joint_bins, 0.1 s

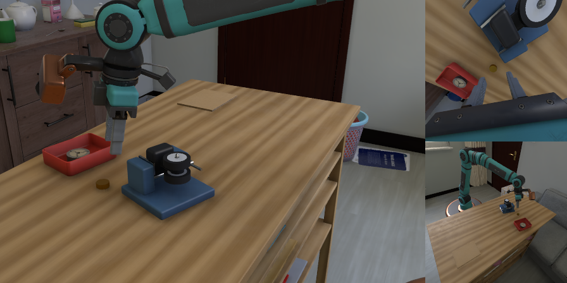R joints -8 14 91 0 65 -27, 821 110 886, 17 2 -99, -58 81 -8, 45. Camera 436 847 1246, 23 -88 -40, -97 -26 1

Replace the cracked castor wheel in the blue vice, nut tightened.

129 131 126 130 130 111 103
